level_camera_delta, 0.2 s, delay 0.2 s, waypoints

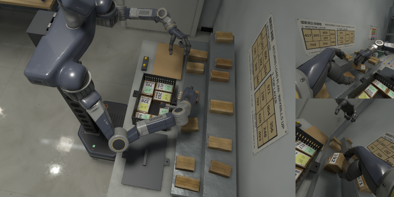R 224 1107 604, 26 90 35, 29 -42 86, 45, tips 14 17 124, 24 76 125, 6 77 125, -10 43 56, -22 42 51. L 171 988 817, -1 63 -78, -80 46 39, 77, tips 15 -1 124, 24 -93 126, 7 -93 126, -10 -41 66, -22 -39 59. Base. Camera 1312, 0 88 47, 100 0 0

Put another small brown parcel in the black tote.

R495479507529506518485t502514497i500491499m500493498r500500500l501500500 L502496480496494500499t500500500i500500500m500500500r500500499l500500500 B500500501
